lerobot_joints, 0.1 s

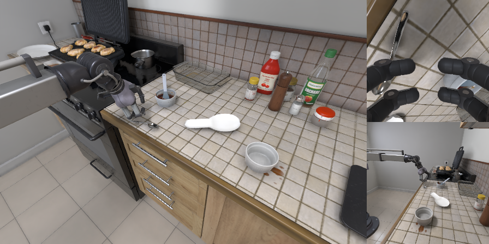R joints -7 182 225 3 -60 -41, 1049 137 59, 48 11 -87, 57 72 41, 22, tips 18 -20 131, 18 18 131, -18 19 131, -18 -18 131. Torso joints 856. Camera 762 -383 476, 54 53 -66, 69 -72 -2
{"j1.pos": -7.2, "j2.pos": 181.8, "j3.pos": 224.9, "j4.pos": 3.1, "j5.pos": -60.4, "j6.pos": -41.4, "grip.pos": 17, "thumb_x.pos": 18.4, "thumb_y.pos": -19.7, "thumb_z.pos": 130.8, "index_x.pos": 18.4, "index_y.pos": 18.2, "index_z.pos": 130.7, "middle_x.pos": -18.4, "middle_y.pos": 18.5, "middle_z.pos": 130.7, "ring_x.pos": -18.4, "ring_y.pos": -18.0, "ring_z.pos": 130.6, "t1.pos": 856.2}

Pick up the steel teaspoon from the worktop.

{"j1.pos": -7.3, "j2.pos": 181.3, "j3.pos": 224.1, "j4.pos": 2.1, "j5.pos": -63.0, "j6.pos": -33.1, "grip.pos": 14, "thumb_x.pos": 18.4, "thumb_y.pos": -19.0, "thumb_z.pos": 129.3, "index_x.pos": 18.4, "index_y.pos": 14.8, "index_z.pos": 129.2, "middle_x.pos": -18.4, "middle_y.pos": 15.1, "middle_z.pos": 129.2, "ring_x.pos": -18.4, "ring_y.pos": -15.0, "ring_z.pos": 129.1, "t1.pos": 856.2}
